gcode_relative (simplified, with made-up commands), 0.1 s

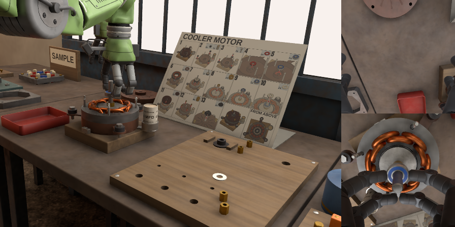R 387 37 91, -1 0 -100, 11 99 0, 26, tips 19 -21 130, 18 21 131, -18 9 126, -18 -9 126. L 472 301 124, 0 0 -100, 11 -99 0, 126, tips 19 87 139, 18 -86 139, -18 -86 139, -18 86 139. Base. Camera 40 -710 307, 54 78 -30, 83 -55 6

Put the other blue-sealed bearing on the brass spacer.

T1 G91 G1 X0.0 Y-0.1 Z-6.0 A0.0 B0.0 C0.0 S11.0
T2 G91 G1 X0.0 Y0.0 Z0.0 A0.0 B0.0 C0.0 S125.9
